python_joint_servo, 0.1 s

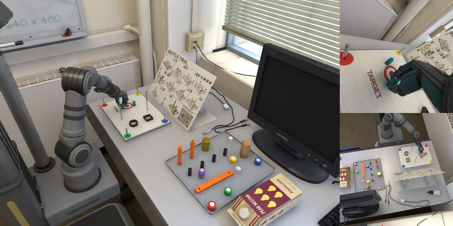R joints -19 15 33 115 -57 28 71, 384 326 779, 0 0 -100, 91 40 0, 9, tips 13 29 104, 20 50 105, 5 50 105. Torso joints 365. Base. Camera 16 -747 1541, 43 68 -60, 84 -54 -1
arm.servo_j([-0.328, 0.268, 0.584, 2.013, -0.990, 0.488, 1.236])
arm.gripper.move(0.009)
arm.move_thumb(0.013, 0.029, 0.104)
arm.move_index(0.020, 0.050, 0.105)
arm.move_middle(0.005, 0.050, 0.105)
torso.move(0.365)
base.move(0.000, 0.000, 0.000)

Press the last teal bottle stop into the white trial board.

arm.gripper.move(0.000)
arm.move_thumb(0.014, 0.041, 0.100)
arm.move_index(0.019, 0.043, 0.103)
arm.move_middle(0.005, 0.045, 0.103)
